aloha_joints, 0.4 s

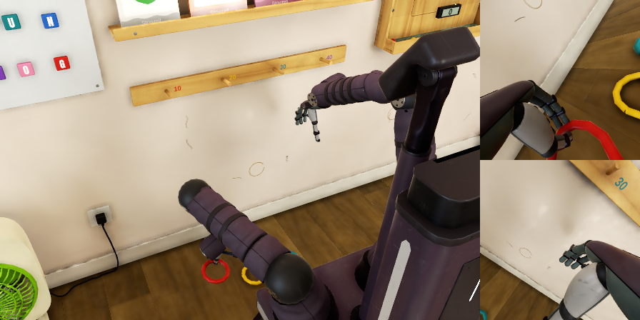R joints -47 24 -45 104 -14 24 14, 640 -219 597, 0 0 -100, 100 0 0, 114, tips 15 -24 137, 21 109 141, 4 109 141, -13 110 136, -28 111 118. L joints 16 73 7 96 -6 -27 -48, 613 184 104, 12 5 -99, -87 48 -9, 10, tips 15 -27 140, 21 -52 141, 4 -52 141, -12 -46 136, -27 -49 121. Torso joints 53. Camera -479 554 1442, 74 -33 -59, -41 -91 -1
[0.284, 1.268, 0.118, 1.683, -0.102, -0.471, -0.835, 0.09, 0.015, -0.027, 0.140, 0.021, -0.052, 0.141, 0.004, -0.052, 0.141, -0.012, -0.046, 0.136, -0.027, -0.049, 0.121, -0.816, 0.415, -0.781, 1.812, -0.237, 0.417, 0.241, 1.00, 0.015, -0.024, 0.137, 0.021, 0.109, 0.141, 0.004, 0.109, 0.141, -0.013, 0.110, 0.136, -0.028, 0.111, 0.118, 0.053]

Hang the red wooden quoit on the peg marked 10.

[0.225, 1.003, 0.120, 1.935, -0.138, -0.635, -0.942, 0.00, 0.017, -0.047, 0.134, 0.020, -0.042, 0.137, 0.004, -0.045, 0.138, -0.012, -0.046, 0.136, -0.027, -0.049, 0.121, -0.816, 0.415, -0.781, 1.813, -0.237, 0.415, 0.242, 1.00, 0.015, -0.024, 0.137, 0.021, 0.109, 0.141, 0.004, 0.109, 0.141, -0.013, 0.110, 0.136, -0.028, 0.111, 0.118, 0.053]
